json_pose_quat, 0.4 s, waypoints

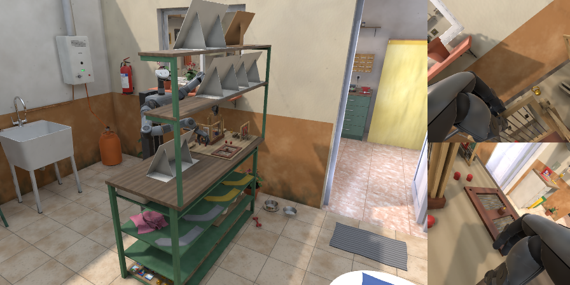R 589 -123 995, 0 -1 -100, 84 55 0, 37, tips 17 20 124, 26 73 125, 6 73 125, -13 40 67. L 469 283 1140, 3 12 -99, 5 -99 -11, 0, tips 16 -37 123, 24 -54 125, 6 -54 124, -14 -43 56. Base. Camera 1816 -1952 1857, -49 80 -36, 85 52 0
{"right": {"position": [0.589, -0.123, 0.995], "rotation": [0.002, 0.476, 0.880, -0.002], "gripper": 0.037, "thumb": [0.017, 0.020, 0.124], "index": [0.026, 0.073, 0.125], "middle": [0.006, 0.073, 0.125], "ring": [-0.013, 0.040, 0.067]}, "left": {"position": [0.469, 0.283, 1.140], "rotation": [0.058, -0.998, -0.023, -0.015], "gripper": 0.000, "thumb": [0.016, -0.037, 0.123], "index": [0.024, -0.054, 0.125], "middle": [0.006, -0.054, 0.124], "ring": [-0.014, -0.043, 0.056]}, "base": [0.000, 0.000, 0.000]}

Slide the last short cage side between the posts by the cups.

{"right": {"gripper": 0.036, "ring": [-0.013, 0.040, 0.066]}, "left": {"position": [0.469, 0.283, 1.096], "rotation": [0.056, -0.998, -0.023, -0.007], "thumb": [0.019, -0.057, 0.115], "index": [0.023, -0.041, 0.120], "middle": [0.006, -0.045, 0.120], "ring": [-0.013, -0.042, 0.056]}, "base": [0.001, 0.000, 0.001]}
